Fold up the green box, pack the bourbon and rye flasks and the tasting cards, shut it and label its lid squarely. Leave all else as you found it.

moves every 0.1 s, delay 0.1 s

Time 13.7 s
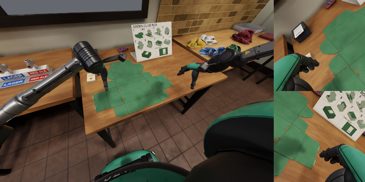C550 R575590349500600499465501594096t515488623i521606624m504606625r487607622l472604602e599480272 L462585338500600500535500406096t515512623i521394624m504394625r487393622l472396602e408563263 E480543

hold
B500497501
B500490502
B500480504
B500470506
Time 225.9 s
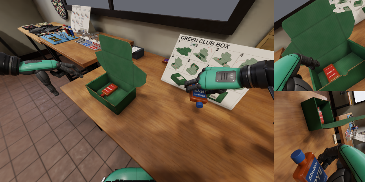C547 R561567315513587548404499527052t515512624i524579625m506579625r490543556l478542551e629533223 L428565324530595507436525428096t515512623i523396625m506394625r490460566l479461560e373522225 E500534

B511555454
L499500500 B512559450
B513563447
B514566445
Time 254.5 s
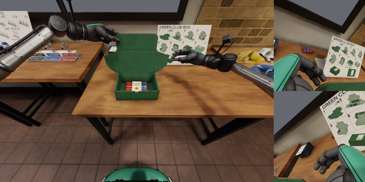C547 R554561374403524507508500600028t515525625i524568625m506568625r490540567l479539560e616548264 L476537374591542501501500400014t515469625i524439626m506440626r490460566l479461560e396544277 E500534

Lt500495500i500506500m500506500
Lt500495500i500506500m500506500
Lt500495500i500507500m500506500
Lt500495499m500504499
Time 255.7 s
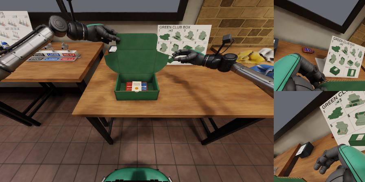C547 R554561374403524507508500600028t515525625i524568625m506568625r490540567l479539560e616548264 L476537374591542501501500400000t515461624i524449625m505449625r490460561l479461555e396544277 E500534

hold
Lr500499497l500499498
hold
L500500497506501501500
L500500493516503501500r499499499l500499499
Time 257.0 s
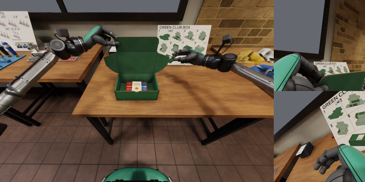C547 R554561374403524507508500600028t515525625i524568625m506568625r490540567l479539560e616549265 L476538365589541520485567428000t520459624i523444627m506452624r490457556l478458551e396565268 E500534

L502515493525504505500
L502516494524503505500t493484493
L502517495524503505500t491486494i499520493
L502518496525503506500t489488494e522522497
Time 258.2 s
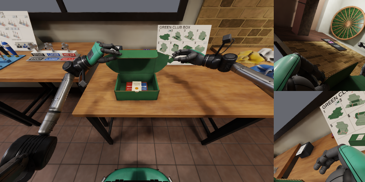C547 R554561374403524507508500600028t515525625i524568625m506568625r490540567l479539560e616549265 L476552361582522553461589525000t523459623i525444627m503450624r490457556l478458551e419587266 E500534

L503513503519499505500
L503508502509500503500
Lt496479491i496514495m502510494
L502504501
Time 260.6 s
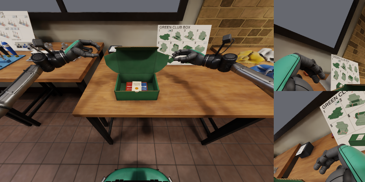C547 R554561374403524507508500600028t515525625i524568625m506568625r490540567l479539560e616548264 L447551369595529514502537407028t516475624i524431626m506432625r490460566l479461559e390566259 E500534

L494526512472495494500
L497523510476496495500
L499512506487498497500
hold
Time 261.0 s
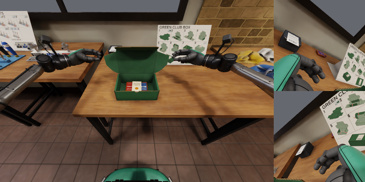C547 R554561374403524507508500600028t515525625i524568625m506568625r490540567l479539560e616548264 L445561373597524510510501400028t516475624i524431626m506432625r490460566l479461559e389561261 E500534

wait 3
L500500499
L501499499
L501499499
hold
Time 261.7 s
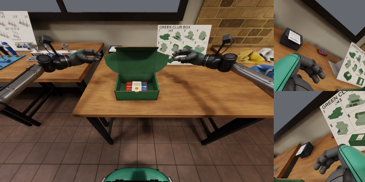C547 R554561374403524507508500600028t515525625i524568625m506568625r490540567l479539560e616548264 L445561373597524510510500400028t516475624i524431626m506432625r490460566l479461559e389561261 E500534

hold
hold
Re499506500
Re497513499
Re495518499
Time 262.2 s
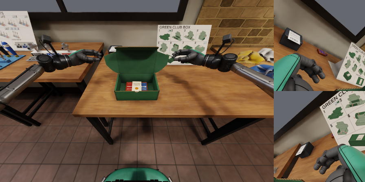C547 R554561374403524507508500600028t515525625i524568625m506568625r490540567l479539560e616551264 L445561373597524510510500400028t516475624i524431626m506432625r490460566l479461559e389561261 E500534

Re494519499
Re493520500
R499500500e491520500
Re489521500
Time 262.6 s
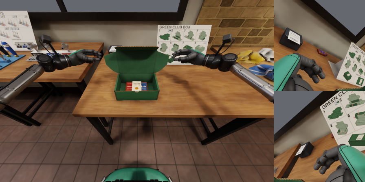C547 R554561374403525507508500600028t515525625i524568625m506568625r490540567l479539560e613559264 L445561373597524510510500400028t516475624i524431626m506432625r490460566l479461559e389560261 E500534

Re488522501
Re486523502
Re483523502
Re481522503
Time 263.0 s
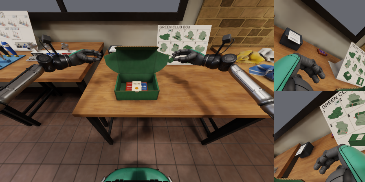C547 R554561374403525508508500600028t515525625i524568625m506568625r490540567l479539560e607569264 L445561373597524510510500400028t516475624i524431626m506432625r490460566l479461559e389560261 E500534

Re483518503
R499500499
hold
hold
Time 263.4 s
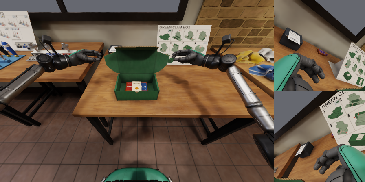C547 R554561374403525508508500600028t515525625i524568625m506568625r490540567l479539560e602574265 L445561373597524510510500400028t516475624i524431626m506432625r490460566l479461559e389561261 E500534

hold
hold
Le505509500
Le510517501
Le512520501
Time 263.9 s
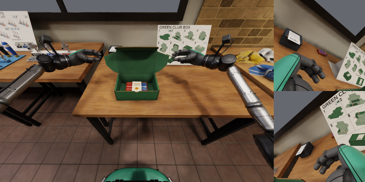C547 R554561374403525508508500600028t515525625i524568625m506568625r490540567l479539560e602574265 L445561373597524510510500400028t516475624i524431626m506432625r490460566l479461559e391564262 E500534

Le513519502
Le515519503
Le512514502
hold
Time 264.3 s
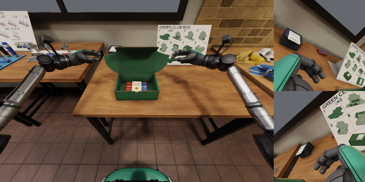C547 R554561374403525508508500600028t515525625i524568625m506568625r490540567l479539560e602574265 L445561373597524510510500401028t516475624i524431626m506432625r490460566l479461559e396572262 E500534

hold
R488499500 L511499499
R476499501 L523499499
R471499500 L528499499
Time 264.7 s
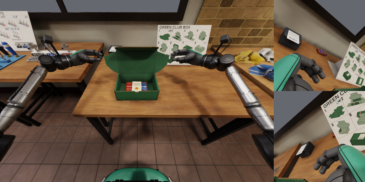C547 R549561375403525507508500600028t515525625i524568625m506568625r490540567l479539560e601574266 L450561373597524510510500400028t516475624i524431626m506432625r490460566l479461559e397572263 E500534

R475500500 L525499500
R484500499 L515500500
L505500500
hold
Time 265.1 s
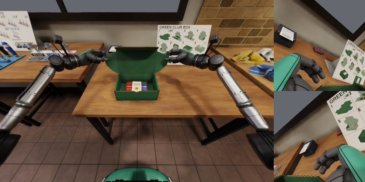C547 R542561374403524508508500600028t515525625i524568625m506568625r490540567l479539560e600575266 L457561373597524510510500401028t516475624i524431626m506432625r490460566l479461559e398573264 E500534

L500499499
hold
hold
L499500500
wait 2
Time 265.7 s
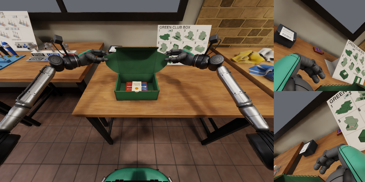C547 R542561374403524508508500600028t515525625i524568625m506568625r490540567l479539560e600575266 L457561373597524510510500401028t516475624i524431626m506432625r490460566l479461559e398573264 E500534

hold
R500499500t500506500i500496500m500495500 Lt499495500i500506500m500504500
hold
Rt500506500i500495500m500495500 Lt500495500i500506500m500504500
Rt500505500i500495500m500495500 Lt500495500i500506500m500504500
Rt500505500i500495500m500495500 Lt500496500i500506500m500504500
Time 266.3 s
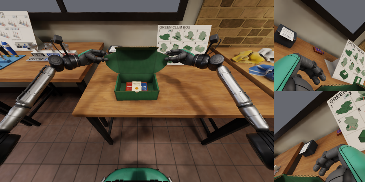C547 R542561374403524508508500600018t515531625i524564625m506563625r490540567l479539560e600575267 L457561373597524510510500401019t515470624i524437626m506436625r490460566l479461559e398573264 E500534

Rt500505500i500495500m500495500 Lt500495500i500506500m500504500
Rt500505500i500495500m500494500 Lt500495500i500507500m500505500
Rt500505500i500495500m500494500 Lt500495500i500507499m500505500
Rt500506500i500495500m500494500 Lt500495500m500505500
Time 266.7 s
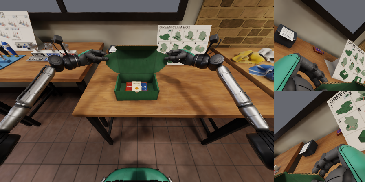C547 R542561374403524508508500600004t515537625i524557625m506556626r490540567l479539560e600575267 L457561373597524510510500401005t515464625i524446626m506442625r490460566l479461559e398573264 E500534

Rt500502500i500495500 Lt500500499i499502499m500505500
Rt500505499i500499500m500498499r500500499 Lt500500499m500505500
Rt501510496i499498498m500496497r500500498l500500499 Lt500494498i499503499m500500499
Rt501514495i498496498m499494497r500500497l500500497 Lt501489498i499504499m500501499r500500498l500499499
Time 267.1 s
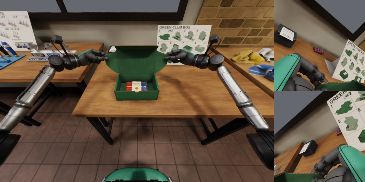C547 R542561374403524508508500600000t515539625i524554626m506553626r490540566l479539560e600575267 L457561373597524510510500401001t515464624i524448625m506448625r490460566l479461559e398573264 E500534

Rt501514495m499493496r500500497 Lt501485496i498506498m499503498r500500497l501500497
Ri499495498r500500497l501500497 Li498507497m499505497r500500497l501499497
Rr500500497 Li498509497r500500497
Rr500500497l501501498 Lr500500497l501500498
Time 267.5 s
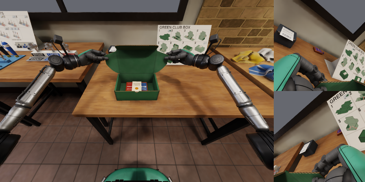C547 R542561374403524508508500600000t515540625i524554625m506553626r490540562l479539556e600575267 L457561373597524510510500401000t515460624i524447626m506447625r490460563l479460556e398573264 E500534

Rr500500497l500500498 Li498508497r500500497l500500498
Lr500500497l500500498
Rr500501497l500500498
R501500497500504500500 L499500497500496500500m500504498r500499497l500499498
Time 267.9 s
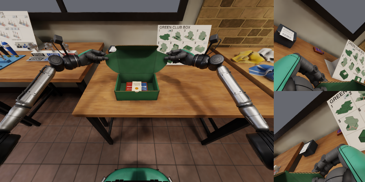C547 R542561374403524508508500600000t515540625i524554625m506553626r490540559l479539553e600575267 L457561373597524510510500401000t515461624i524447626m506447624r490460559l479460554e398573264 E500534

R501501491499512500500 L500500491500488501500
R499501486499517500500r500501499l500501499 L501501486500483501500
R498501484500518500500 L503501483500482500500r499499499l500499499
R495502485500517500500 L506501483500483500500
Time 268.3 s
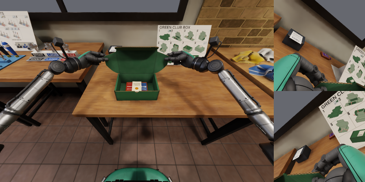C547 R542561371406525524525500597000t515540625i524554625m506554626r490541557l479540552e605575260 L457561370593525527528500404000t515460624i524448626m506446625r490459557l478459552e393571258 E500534

R492502485500517500500m499491496r499501499l500501499 L510501484500484500500
R489501484500518500500 L512500484500483499500t501489496m500507497r500499499l500500499
R485501483500519500500 L515500484500481499500
R483501484500519501500 L517500485500481499500
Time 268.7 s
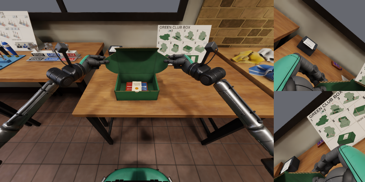C547 R540561365416525548550499587000t514542624i524554625m506555626r490542556l478541551e605581252 L459561364583525550551500414000t514459624i524447626m506446625r490458556l478458551e393577249 E500534

R481502486500519501500 L518500487500481500500
R479502489499518500500 L520500489500481500500m499504498
R478502491499518500500e451523501 L522500491500481500500
R477502493499519500500e451518503 L523500493500481500500
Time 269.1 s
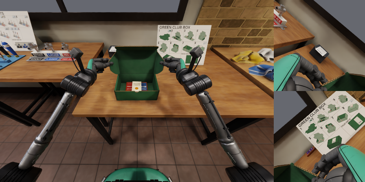C547 R533561360435524572574499567000t516540625i524555625m506554625r490542556l478542551e582598248 L466561359563524574576500435000t515462625i524447626m506448624r490457556l478459551e417597247 E500534

R475502496499519501500e453512507 L524500496500482500500t500487496m500502499
R476502496500515501500e466505508 L522501496500485500500
R481505493500508500500e485502503 L517504493500491500500
R488509489500503500500e498502496 L511507490499497500500
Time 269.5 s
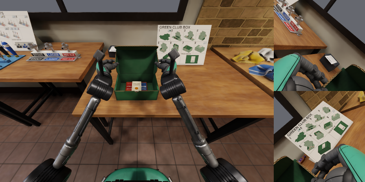C547 R527561357454524585588499548003t516538625i524556626m506556626r490542556l478542551e568601250 L472562357544524587589501454004t516464625i525445626m506446625r490457556l478459551e433601248 E500534

R492513486e504503488 L507511487499500500500
R495517485499497501500t499514495m500490495r500501500e506505480 L504515485499503500500
R498521485498494500500e508505474 L502519485499506500500e490505474
R500524485498491500500 L500523486499508500500e485503472
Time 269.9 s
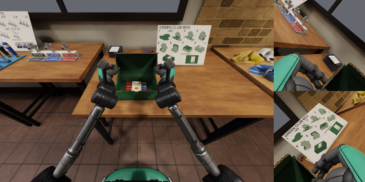C547 R527566351453523585588499548003t515539625i525558626m507557627r490543556l478542551e570603243 L473566350545523586589500454004t514464625i525444627m506445625r490457556l478459551e431603241 E500534

R501527486498489500500 L499527487498510500500
R501528489498490500500 L499528489498510501500t503484495i497512496
R501528492498492500500 L499527492498508501500
R500523495 L499522495
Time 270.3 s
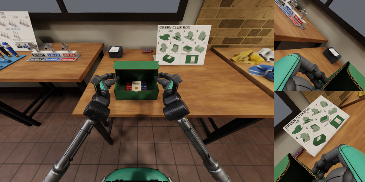C547 R528576346444523580582499558005t513538625i525558626m507558627r490543556l478542551e579603232 L471576345554523581583501444005t513464625i526444627m506445625r490457556l478459551e423603229 E500534

R499514498 L501513499498503500500
Rt503516495m499488495
L503504502t505484495
R499503502499498500500
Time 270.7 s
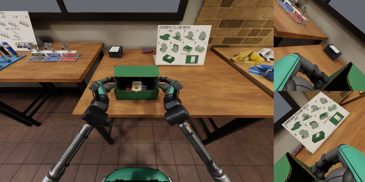C547 R528579345443524579581499558005t514537625i525557626m507557627r490543556l478542551e580602229 L471578344555523580582500443005t513464625i526444627m506445625r490457556l478459551e422602227 E500534

Lt506484495i495513495
R498503501
R498503501 L500500501500500500500
hold
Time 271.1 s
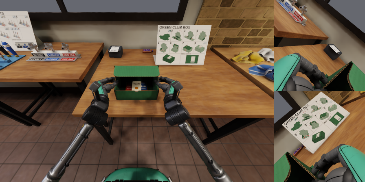C547 R528579345443523579581499559005t514537625i525557626m508557627r490543556l478542551e580602229 L471579344555523581583500444004t514464625i525445627m506445625r490457556l478459551e422603226 E500534

hold
hold
L500500500500500500500
Rt503517495
hold
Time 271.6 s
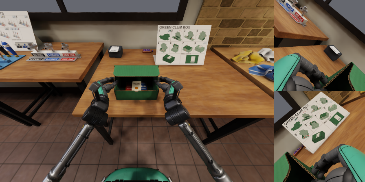C547 R528579345443524579581499559005t515537625i524557626m508557627r490543556l478542551e580602229 L471578343554522581583501445004t514464625i524445627m506445625r490457556l478459551e423603226 E500534

hold
Lt503487496i498510496m500503499
Lt501496499i499503499m500501500
Lt500501500i500499500m500499500
Lt500501500i499499500m500498500
Lt500501500i499498500m500497500
Ri498493498m498488494 Lt500502500i500498500m500497500
Lt501505499i500493500m500494500r500501501l500501501
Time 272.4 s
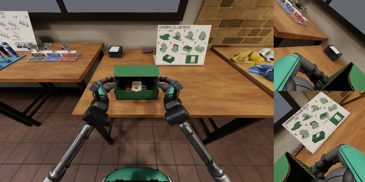C547 R528579345443524579581499559005t516537626i524557626m507557627r490543556l478542551e580602229 L471578343554522581583500444010t514467626i524442627m506443625r490457556l478459551e423603226 E500534

Lt501508499i501486500m500490500r500503503
Lt501511499i499486499m500485500r500502506l501502505
Lt500514499i499487498m500483500l501501504
Lt500516500i499487499m500483500r500500503
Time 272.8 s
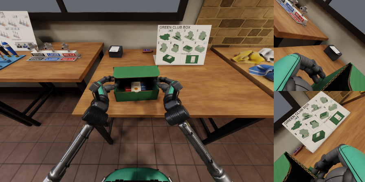C547 R528579345443524579581499559003t517538626i524556626m507556626r490543556l478542551e580602229 L471578344554522581583500444037t515479624i524426626m506427625r490460561l478461555e423603226 E500534

Lm500490500r500500502l500500502
Lr500500502
Rt500516494 Lt500502500r500500502l500500502
Lr500500502
Lr500500502l501500502
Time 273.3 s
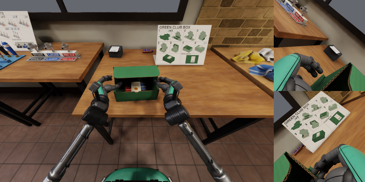C547 R528579345443524579581499559003t517538625i524556626m507555626r490543556l478542551e580602229 L471578343554522581583500444058t515490625i523417625m506417625r490460565l478461558e423603226 E500534

hold
hold
L499500499499501501500l500500501
L496499493493507505500
Rt499515495m499490496 L492498487488512509500
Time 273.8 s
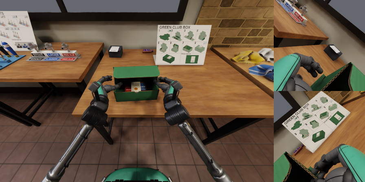C547 R528579345443524579581499559003t517538625i524556626m507555626r490543556l478542551e580602229 L470579342557527578581500441058t515490625i523417625m506417625r490460566l479461560e419601227 E500534

L486494490484512514500
L482490496482511517500e459472533
L481487501484512519500e463469536
L483486501487514520500e468468530
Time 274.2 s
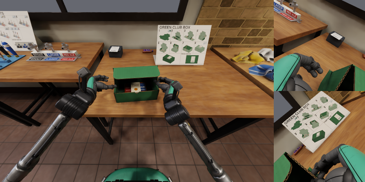C547 R528579345443524578581499559002t516538625i524556626m507555626r490543556l478542551e580602229 L463576339559557557569502427058t515490625i523417625m506417625r490460566l478461560e402590237 E500534

L487484500494517519500
L491483499500520517500
Rt498516495i499495498 L494485498504523515500
L497485497507524513500
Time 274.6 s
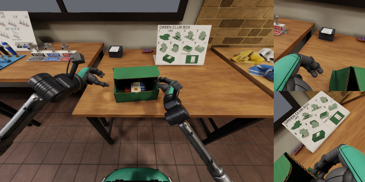C547 R528579345443524578581499559002t516538625i524556626m507555626r490543556l478542551e580602229 L459570338555574539543515411058t515490625i523417625m506417625r490460566l478461560e390577242 E500534

L498486497509523512500
L499487497509523512500
L499486497508524512500
L499486497508524512500
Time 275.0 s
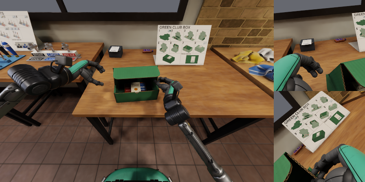C547 R528579345443524578581499559002t516538625i524556626m507555626r490543556l478542551e580602229 L458564336552580529506531405058t515490625i523417625m506417625r490460566l478461560e381565239 E500534

L499485497509523512500
L500485497509523512500
L502484498508523513500
L506483500506522514500
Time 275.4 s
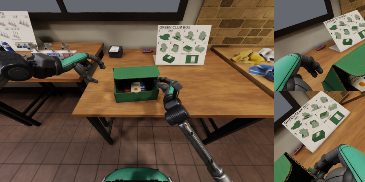C547 R528579345443524578581499559002t516538625i524556626m507555626r490543556l478542551e580602229 L458558335545586523468540414058t515490625i523417625m506417625r490460566l478461560e378556241 E500534

L515479504503518517500e518508544
L526477509501513519500
L539479513497505518500
L548484515495497516500
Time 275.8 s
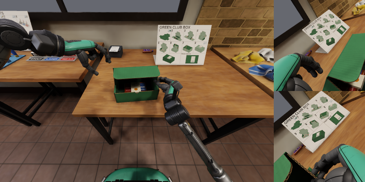C547 R528579345443524578581499559002t516538625i524556626m507555626r490543556l478542551e580602229 L467550337526595516443528423058t515490625i523417625m506417625r490460566l478461560e389557264 E500534

Rt497515494 L553492513495494512500
L554499510496495509500
L554502509496496507500
L553504509496496507500
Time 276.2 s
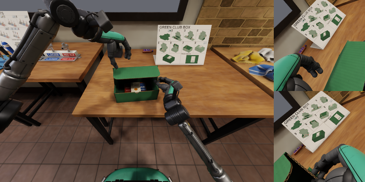C547 R528579345443524578581499559002t516538625i524556625m507555626r490543556l478542551e580602229 L490549342510599509445513417058t515490625i523417625m506417625r490460566l478461560e409552285 E500534

L549509508496496506500
L542515506497496505500
L525522504498497502500
L510525502
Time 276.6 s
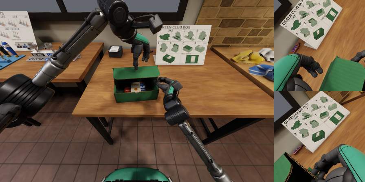C547 R527579345443524578581499559002t515538625i524555625m507555626r490543556l478542551e579602229 L506555345502600504449504414058t515490625i523417625m506417625r490460566l478461560e425550293 E500534

L501517501
L499507500t501499500
hold
Lt501499500
